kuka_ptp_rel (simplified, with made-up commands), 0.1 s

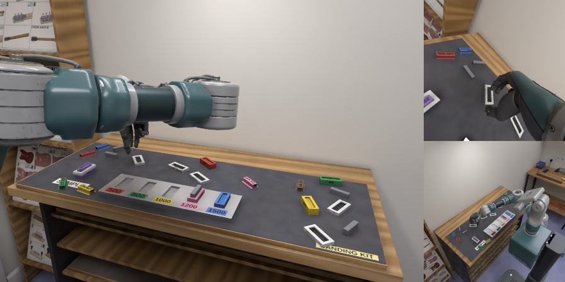R joints 80 36 -90 109 47 -69 66, 550 -9 83, 0 0 -100, 97 26 0, 38, tips 15 20 124, 24 73 125, 6 73 125, -10 40 66, -21 39 60. Torso joints 711. Base. Camera -243 -544 456, 89 30 -36, 32 -95 1

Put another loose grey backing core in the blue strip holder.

PTP_REL {A1 -0.08, A2 -4.86, A3 -0.14, A4 -3.80, A5 -0.94, A6 -3.34, A7 4.69}
GRIP(37.8)
